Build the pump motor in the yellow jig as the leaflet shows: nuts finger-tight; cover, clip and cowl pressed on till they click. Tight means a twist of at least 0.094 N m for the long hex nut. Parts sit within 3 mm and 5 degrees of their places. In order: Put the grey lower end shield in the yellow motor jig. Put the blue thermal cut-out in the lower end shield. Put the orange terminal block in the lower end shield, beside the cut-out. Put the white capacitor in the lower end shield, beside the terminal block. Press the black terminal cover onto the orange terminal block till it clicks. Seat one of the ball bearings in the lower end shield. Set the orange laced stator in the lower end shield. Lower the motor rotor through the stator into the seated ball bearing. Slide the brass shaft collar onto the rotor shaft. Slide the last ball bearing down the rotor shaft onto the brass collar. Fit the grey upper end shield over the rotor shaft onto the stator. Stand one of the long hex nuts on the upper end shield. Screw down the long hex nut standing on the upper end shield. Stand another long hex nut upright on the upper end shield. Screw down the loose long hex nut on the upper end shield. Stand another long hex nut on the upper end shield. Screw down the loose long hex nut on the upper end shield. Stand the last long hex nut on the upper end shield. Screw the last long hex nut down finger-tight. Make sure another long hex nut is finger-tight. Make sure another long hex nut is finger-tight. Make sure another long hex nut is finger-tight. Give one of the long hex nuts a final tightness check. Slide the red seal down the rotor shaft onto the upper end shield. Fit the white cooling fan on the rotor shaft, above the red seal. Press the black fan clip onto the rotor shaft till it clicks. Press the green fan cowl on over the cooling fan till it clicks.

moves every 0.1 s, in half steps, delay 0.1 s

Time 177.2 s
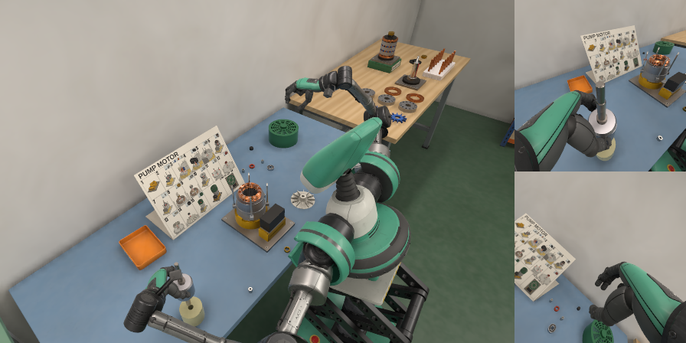C541 R533663534462591518419458540037t515521624i524573625m506573626r490540566l479539560e624691545 L441713374544585530556500417051t513484624i524420625m505418625r490458556l478459551e506707322

L546452598500492500500e498504500
L547454600502492500500
L546456598502494500500
L544458596502494500500
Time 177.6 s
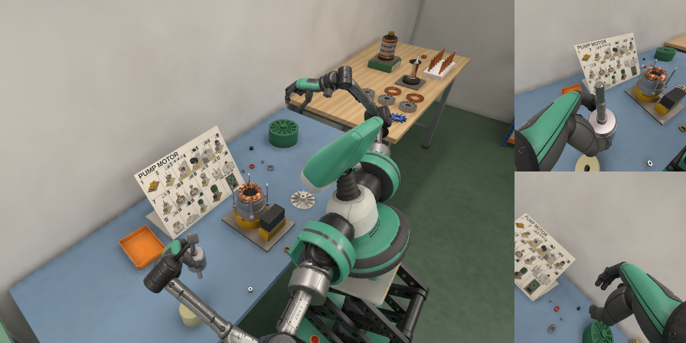C541 R533663534462591518419458540037t515521624i524573625m506573626r490540566l479539560e625690545 L450704392542585531560500420051t513484624i524419625m505418625r490458556l478459551e505708322

L544456598500492500500
L546454598502492500500
L546454598502492500500
L546456596502492500500t508455484i497524495r499499499
